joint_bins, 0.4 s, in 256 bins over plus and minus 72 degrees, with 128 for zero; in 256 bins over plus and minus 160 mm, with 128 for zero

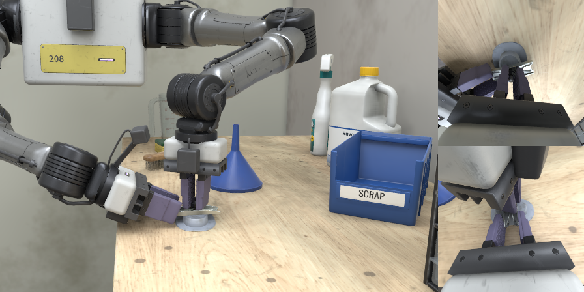R joints 55 -6 -66 48 111 -49 104, 564 219 26, -9 91 -39, 99 10 0, 26. L joints 86 43 -107 91 87 -71 -152, 559 262 39, 0 0 -100, 35 94 0, 13. Torso joints 361. Camera 1316 222 277, -98 10 -19, 10 99 2

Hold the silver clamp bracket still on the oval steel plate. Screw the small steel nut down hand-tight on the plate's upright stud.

128 128 128 128 128 128 128 59 128 128 128 128 128 128 127 76 128
